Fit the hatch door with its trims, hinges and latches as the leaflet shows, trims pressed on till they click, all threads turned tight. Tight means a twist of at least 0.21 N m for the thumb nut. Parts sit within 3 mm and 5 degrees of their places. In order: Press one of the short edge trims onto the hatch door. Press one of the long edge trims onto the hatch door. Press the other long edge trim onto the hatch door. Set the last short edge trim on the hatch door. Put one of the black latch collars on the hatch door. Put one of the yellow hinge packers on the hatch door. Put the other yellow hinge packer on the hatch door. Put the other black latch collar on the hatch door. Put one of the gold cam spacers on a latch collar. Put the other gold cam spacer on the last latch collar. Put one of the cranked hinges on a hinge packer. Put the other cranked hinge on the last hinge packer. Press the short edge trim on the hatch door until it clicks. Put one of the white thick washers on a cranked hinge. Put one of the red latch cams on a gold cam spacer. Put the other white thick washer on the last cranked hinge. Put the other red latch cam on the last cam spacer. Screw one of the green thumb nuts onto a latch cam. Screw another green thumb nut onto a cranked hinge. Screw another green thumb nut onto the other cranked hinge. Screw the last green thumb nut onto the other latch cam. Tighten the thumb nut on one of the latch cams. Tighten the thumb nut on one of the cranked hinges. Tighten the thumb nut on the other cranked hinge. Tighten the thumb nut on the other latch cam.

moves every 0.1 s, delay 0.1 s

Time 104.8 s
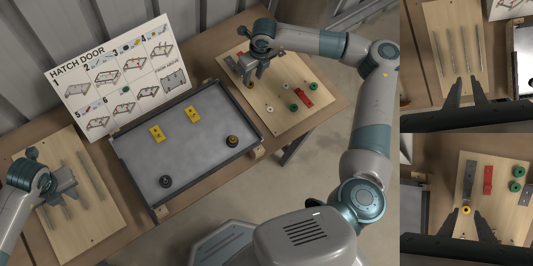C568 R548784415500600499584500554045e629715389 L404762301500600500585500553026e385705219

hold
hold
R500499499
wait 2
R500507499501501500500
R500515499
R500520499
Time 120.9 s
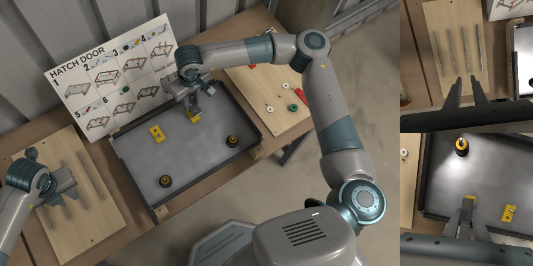C568 R492773383500600500417500444031e576711394 L404762301500600500584500553026e385705219

R501501499500502500500
hold
hold
hold
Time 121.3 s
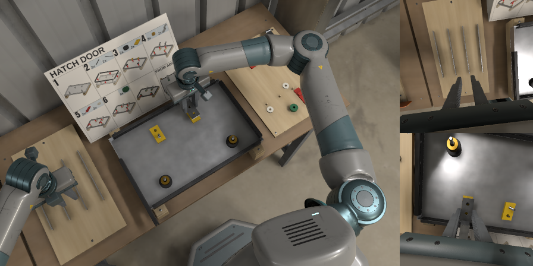C568 R492774383500600500416500446031e576711394 L404762301500600500585500553026e385705219

hold
hold
R502498500
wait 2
R502499500500501501500
R502500500
R502502500
R502503500
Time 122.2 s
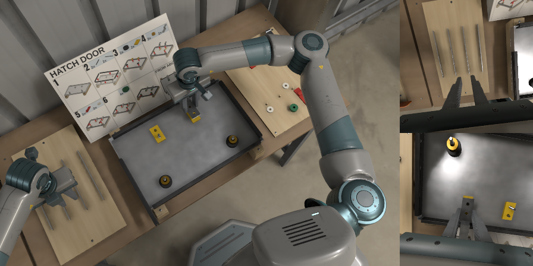C568 R492775383500600500415500447031e577712394 L404762301500600500584500553026e385705219

R502504500
R501504500
hold
hold
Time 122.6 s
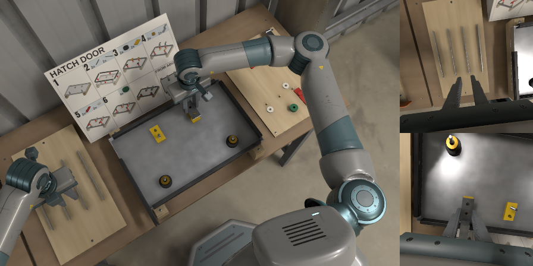C568 R492776383500600500415500447031e577713394 L404762301500600500584500553026e385705219

hold
R502502500
R502506500
R502509500
R501509500
